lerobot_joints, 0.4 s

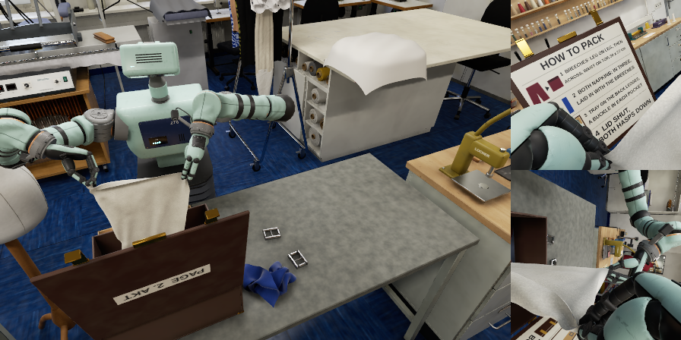R joints 91 68 -37 84 147 -90 -56, 561 -184 443, 65 26 -71, -37 93 0, 0, tips 16 38 103, 19 47 106, 5 36 101. L joints 104 59 -58 104 101 -85 102, 537 42 396, 8 -41 -91, -99 7 -12, 0, tips 11 -40 104, 18 -41 105, 4 -42 106. Torso joints 223. Base. Camera 1250 45 935, -77 20 -61, 27 96 -2
{"right_j1.pos": 90.5, "right_j2.pos": 68.2, "right_j3.pos": -37.4, "right_j4.pos": 83.6, "right_j5.pos": 146.6, "right_j6.pos": -90.1, "right_j7.pos": -56.3, "right_grip.pos": 0, "right_thumb_x.pos": 15.7, "right_thumb_y.pos": 37.6, "right_thumb_z.pos": 102.7, "right_index_x.pos": 18.6, "right_index_y.pos": 47.1, "right_index_z.pos": 106.4, "right_middle_x.pos": 5.1, "right_middle_y.pos": 36.0, "right_middle_z.pos": 101.2, "left_j1.pos": 104.5, "left_j2.pos": 58.6, "left_j3.pos": -57.8, "left_j4.pos": 104.4, "left_j5.pos": 101.4, "left_j6.pos": -84.9, "left_j7.pos": 101.8, "left_grip.pos": 0, "left_thumb_x.pos": 11.1, "left_thumb_y.pos": -39.8, "left_thumb_z.pos": 103.9, "left_index_x.pos": 18.4, "left_index_y.pos": -40.5, "left_index_z.pos": 105.0, "left_middle_x.pos": 3.8, "left_middle_y.pos": -42.2, "left_middle_z.pos": 105.6, "t1.pos": 223.0, "forward.pos": 0.0, "left.pos": 0.0, "turn_left.pos": 0.0}

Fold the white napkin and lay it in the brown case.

{"right_j1.pos": 83.4, "right_j2.pos": 69.3, "right_j3.pos": -35.1, "right_j4.pos": 90.9, "right_j5.pos": 141.6, "right_j6.pos": -82.6, "right_j7.pos": -58.7, "right_grip.pos": 0, "right_thumb_x.pos": 17.7, "right_thumb_y.pos": 68.3, "right_thumb_z.pos": 82.6, "right_index_x.pos": 15.6, "right_index_y.pos": 19.4, "right_index_z.pos": 91.1, "right_middle_x.pos": 3.9, "right_middle_y.pos": 32.2, "right_middle_z.pos": 98.8, "left_j1.pos": 114.4, "left_j2.pos": 56.3, "left_j3.pos": -61.4, "left_j4.pos": 99.1, "left_j5.pos": 108.0, "left_j6.pos": -97.4, "left_j7.pos": 96.8, "left_grip.pos": 0, "left_thumb_x.pos": 17.9, "left_thumb_y.pos": -74.9, "left_thumb_z.pos": 81.8, "left_index_x.pos": 13.8, "left_index_y.pos": -15.2, "left_index_z.pos": 89.7, "left_middle_x.pos": 4.1, "left_middle_y.pos": -29.3, "left_middle_z.pos": 97.1, "t1.pos": 223.0, "forward.pos": 0.0, "left.pos": 0.0, "turn_left.pos": 0.0}
